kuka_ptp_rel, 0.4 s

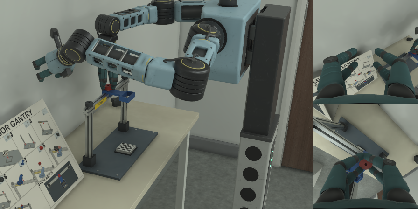R joints 86 -11 -88 65 85 -91 130, 432 138 258, 0 0 -100, 59 -80 0, 0, tips 19 -9 130, 19 2 128, -19 14 131, -19 -13 130. L joints 105 105 -95 107 -61 53 -128, 485 441 401, 70 -42 -57, -51 -86 0, 38, tips 18 27 131, 19 -27 131, -19 -27 131, -19 27 131. Torso joints 755. Base. Camera -283 1666 924, 30 -87 -40, -94 -34 4

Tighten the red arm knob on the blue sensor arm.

R: PTP_REL {A1 -0.94, A2 0.01, A3 1.05, A4 0.16, A5 -1.32, A6 -0.68, A7 18.31}
R: GRIP(12.2)
R: SET_thumb({thumb_x 0.1, thumb_y -14.8, thumb_z 3.0})
R: SET_index({index_x 0.0, index_y 20.3, index_z 5.3})
R: SET_middle({middle_x 0.0, middle_y 15.0, middle_z 4.9})
R: SET_ring({ring_x 0.0, ring_y -13.3, ring_z 4.2})
L: PTP_REL {A1 0.01, A2 0.03, A3 -0.03, A4 -0.04, A5 0.06, A6 0.01, A7 -0.09}
